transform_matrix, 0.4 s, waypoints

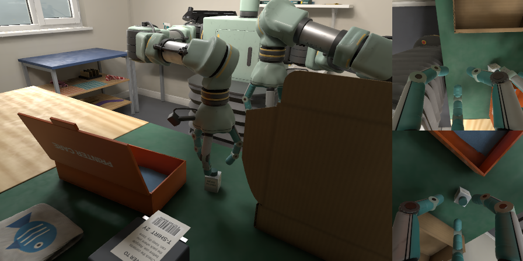R 476 139 92, 0 0 -100, -97 -24 0, 62, tips 0 -39 147, 34 20 146, -34 20 146. L 310 194 160, 1 0 -100, 88 47 1, 41, tips 0 28 146, 25 -14 146, -25 -14 146. Camera 949 407 431, -75 -50 -43, -56 83 1
right matrix: 0.239 -0.971 -0.002 0.476 -0.971 -0.240 0.005 0.139 -0.005 0.001 -1.000 0.092; gripper: 0.062; thumb: 0.000 -0.039 0.147; index: 0.034 0.020 0.146; middle: -0.034 0.020 0.146
left matrix: -0.474 0.880 0.006 0.310 0.880 0.474 0.000 0.194 -0.003 0.005 -1.000 0.160; gripper: 0.041; thumb: 0.000 0.028 0.146; index: 0.025 -0.014 0.146; middle: -0.025 -0.014 0.146

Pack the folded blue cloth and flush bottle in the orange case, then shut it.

right matrix: 0.248 -0.969 0.005 0.475 -0.969 -0.248 0.003 0.139 -0.001 -0.006 -1.000 0.042; gripper: 0.063; thumb: 0.000 -0.040 0.147; index: 0.035 0.020 0.146; middle: -0.035 0.020 0.146
left matrix: -0.474 0.880 0.006 0.309 0.880 0.474 -0.001 0.194 -0.003 0.005 -1.000 0.159
